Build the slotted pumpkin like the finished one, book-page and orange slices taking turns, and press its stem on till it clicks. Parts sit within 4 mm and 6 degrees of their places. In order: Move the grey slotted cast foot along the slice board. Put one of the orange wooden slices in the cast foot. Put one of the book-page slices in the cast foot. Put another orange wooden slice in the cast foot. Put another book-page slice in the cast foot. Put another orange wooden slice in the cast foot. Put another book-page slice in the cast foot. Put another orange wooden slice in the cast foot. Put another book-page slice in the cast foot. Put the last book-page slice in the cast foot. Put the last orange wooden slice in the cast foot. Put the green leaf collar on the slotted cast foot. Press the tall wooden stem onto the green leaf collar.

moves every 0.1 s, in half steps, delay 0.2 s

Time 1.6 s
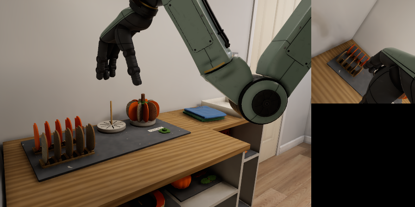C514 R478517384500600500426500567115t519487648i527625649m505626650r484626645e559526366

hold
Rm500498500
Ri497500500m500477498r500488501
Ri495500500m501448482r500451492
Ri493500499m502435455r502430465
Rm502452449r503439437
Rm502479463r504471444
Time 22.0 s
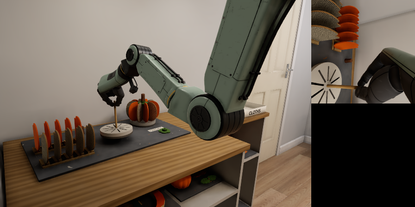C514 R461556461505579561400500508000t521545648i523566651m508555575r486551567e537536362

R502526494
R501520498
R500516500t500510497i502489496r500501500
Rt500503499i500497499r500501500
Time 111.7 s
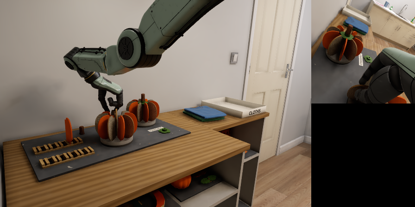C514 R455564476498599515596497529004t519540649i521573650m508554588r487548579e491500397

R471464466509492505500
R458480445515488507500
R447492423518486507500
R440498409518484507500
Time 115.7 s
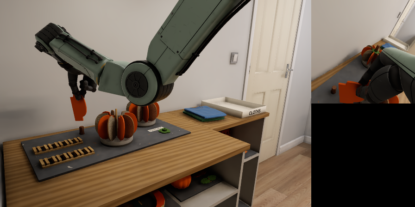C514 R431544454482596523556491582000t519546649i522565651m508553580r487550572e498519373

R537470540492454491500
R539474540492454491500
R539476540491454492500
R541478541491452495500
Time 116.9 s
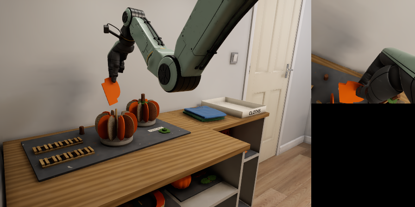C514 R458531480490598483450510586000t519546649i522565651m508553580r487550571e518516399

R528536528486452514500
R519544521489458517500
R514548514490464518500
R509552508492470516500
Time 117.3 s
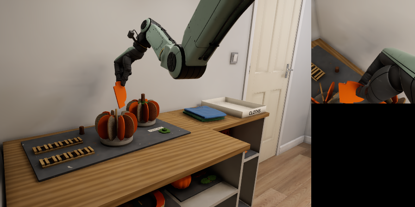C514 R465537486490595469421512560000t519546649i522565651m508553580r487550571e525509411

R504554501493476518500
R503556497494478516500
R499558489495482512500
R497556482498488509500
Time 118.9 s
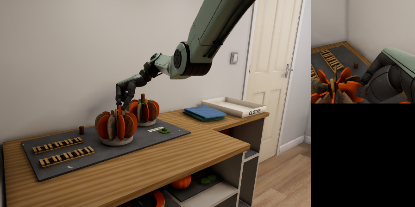C514 R465563480481589458407497536000t519546649i522565651m508553580r487550571e530507415

R500516500
R500516500
R500514500
R501510498
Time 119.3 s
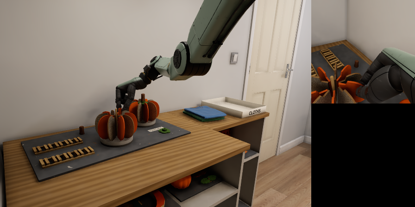C514 R465566479481589458407497536000t519546649i522565651m508553580r487550571e530507415

hold
R500500500
hold
Rt501505499i501494498
Rt500502500i500498500
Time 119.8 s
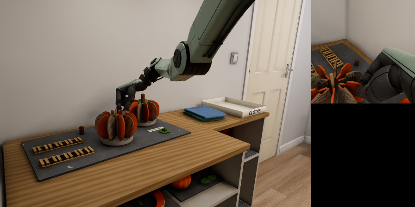C514 R465567479481589458407497536000t519546649i522565651m508553580r487550571e530507415

Rt500499500i500501500
hold
Ri500501500
Rt500499500i500501500
Rt500497500i499503500
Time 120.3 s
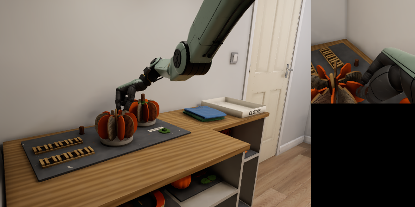C514 R465567479481589458407497536000t519545649i522566651m508553580r487550571e530507415

Rt500493499i499507499m500500503r500499502
Rm500500506r500499505
Rt501497500m500500506r500499506
Ri500502500m500499504r500499505
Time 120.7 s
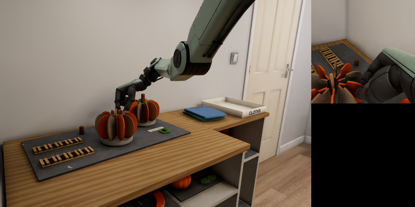C514 R465567479481589458407497536000t519542649i521569651m508553581r487550572e530507415

Rm500500503r500499503
R502498501t500501500r500500502
R502482510m500500502
R502466520
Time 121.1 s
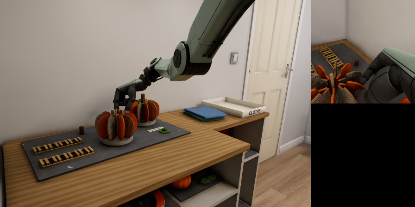C514 R465567479481589458407497536005t520539649i521573650m508552588r487548578e530506415

R505462522503500500500
R508468519504500498500
R505482509
hold
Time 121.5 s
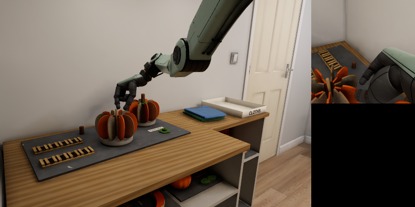C514 R466561483482590459407497536005t519539649i521573650m508552589r487549579e530504418

hold
hold
Rt500499501i499502501
Rt499488503i498515503
Rt500470503i498533502
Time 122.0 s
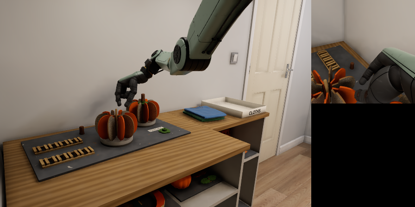C514 R467559484482590460407497536005t519539649i521573650m508552589r487549579e530503418

Rt500456499i498543498
Rt501459496i500537495
hold
Ri501508498
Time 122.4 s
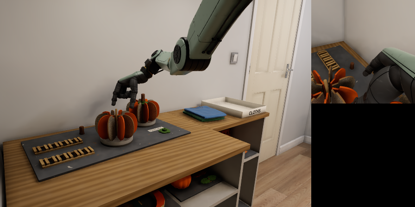C514 R467559484482590460407497536058t519505651i519611652m508552589r487549579e530503418

Rt500497499
hold
hold
R511502499508500499500t500507501i500497501
R525504498517498496500t500511501i500494501
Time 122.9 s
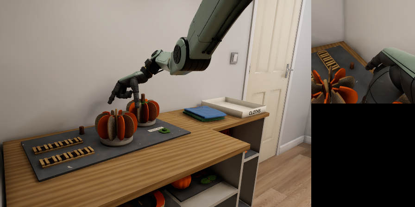C514 R467559484482590460407497536083t520487647i520625648m508552589r487549579e530503418

R542506493526496493500t500513501i500490502
R552506493533496491500t500512500i500490500
R562512491539496488500t500511500i500490500
R568514493543496486500t500510499i500490500
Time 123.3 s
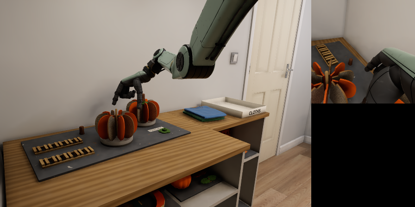C514 R474561484486596474406495534066t520499649i520617650m508552589r487549579e534514408

R572518492544496484500t500510494i500490499
R574522491545494483500t501511486i500489493
R578528494545494483500t502511482i501489488
R577532498545496483500t501506488i502490484
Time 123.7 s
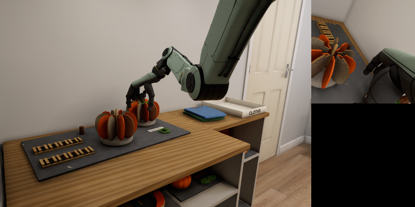C514 R487563484495600502405495530049t520511647i520605650m508552589r487549579e539524396

R571536501544496484500t501506493i502491487
R566542505540496483500t501507497i502491492
R552546509530498486500t500507498i501491497
R537548512520500491500t500502499i500497499
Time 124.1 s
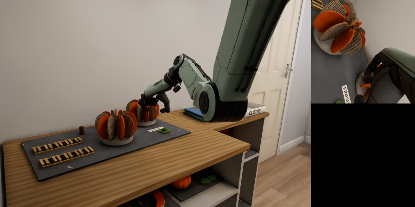C514 R505570485507593537403497525030t522522631i522590633m508552589r487549579e545533378

R520544514511500496500t500503500i500497500
R508534509t500497500i500497500
R502518507t500498500i500500501
R500506503t500502500i500499500
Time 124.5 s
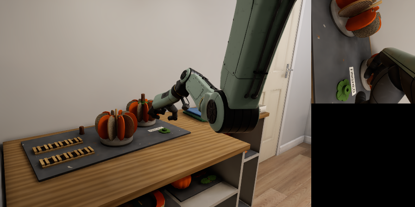C514 R514580488512585551403500524021t522528629i523583630m508552589r487549579e547535370

Rt500501500i500499500
Ri500499500
Rt500502500
R499508502t500502499i500499499
R501520506t500502500i500501500
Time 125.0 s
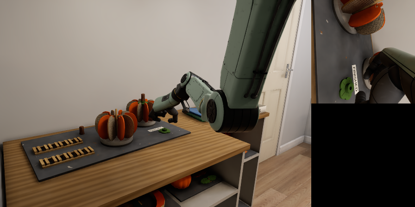C514 R514582489513585552403500524019t522528629i523581631m508552589r487549579e547535371

R501526508500502500500t500501500
R502530510
R501530508
R501528508
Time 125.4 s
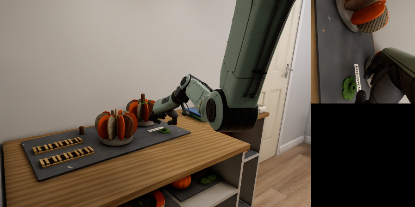C514 R514586490513585551403500525017t522531629i523582630m508552589r487549579e547535372

R502522507
R502516504
R500508503
hold
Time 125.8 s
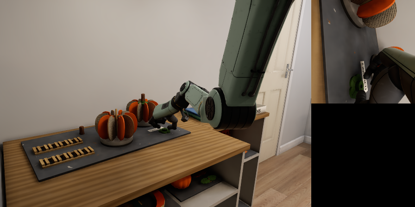C514 R514592492513585551403500525017t522531629i523582631m508552589r487549579e547534374

R500500500
Rt500502500i500497500
Rt500505500i500495500
hold
Ri501495500
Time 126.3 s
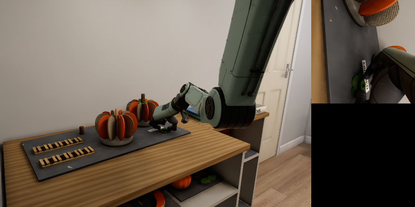C514 R515593492513585551403500525016t522531629i523580631m508552589r487549579e547534374

Rt500502500i501495500
Ri501495500
Rt500498499i500499499
Rt501501498i500498498m500500498r500500499
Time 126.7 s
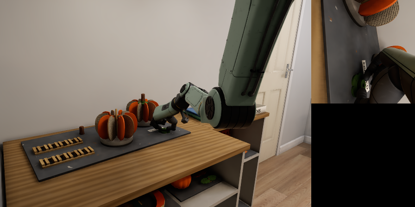C514 R515593492513585551403500525009t522536629i524575631m508552589r487549579e547534374

Rt501502498m500500496r500500496
Rt500504499i500497499
Rt500503500m500500496r500500496
Rm500500496r500500497
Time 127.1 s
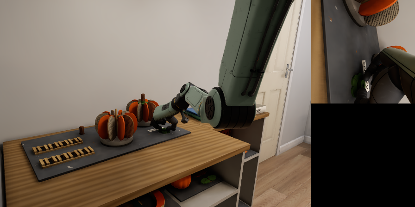C514 R515593492513585551403500525008t523536628i524574630m508552586r487549577e547534374

Ri500496499m500500496r500500497
R500494500m500500496r500500497
R498472499t501503499m500500496r500501497
R491448495
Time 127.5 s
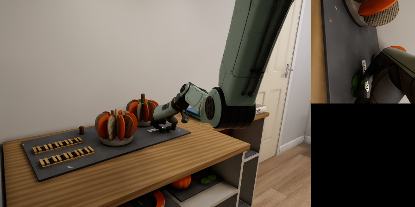C514 R514592492513585551403500525007t522536629i524573630m508552581r487549572e547534374

R474430484t500503499i500498500m500501498
R454422470m500501500r499501500
R432422460t500504499i501497499
R417428453500498500500i501496498
